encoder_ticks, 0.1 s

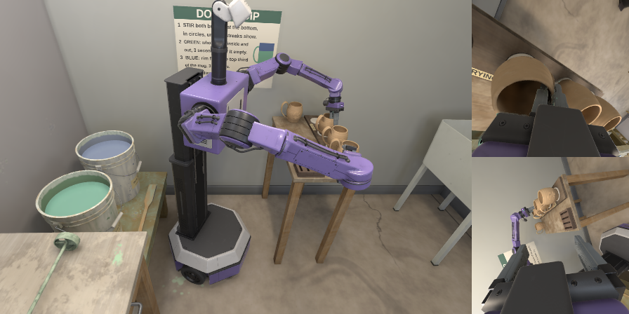R joints 126 34 33 70 42 -87 13, 593 -150 1093, -7 88 -47, 4 -46 -88, 94. L joints 119 65 36 66 -32 -70 52, 563 534 898, 24 -21 -95, 71 -63 32, 15. Torso joints 734. Base. Camera 480 -963 1629, -26 76 -60, 93 36 5
3476,2430,2426,2844,2528,1060,2201,94,3403,2792,2456,2804,1686,1254,2643,15,734,0,0,2048

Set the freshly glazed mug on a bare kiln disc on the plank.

3476,2430,2426,2844,2528,1060,2201,94,3401,2790,2456,2802,1687,1255,2642,15,734,0,0,2048
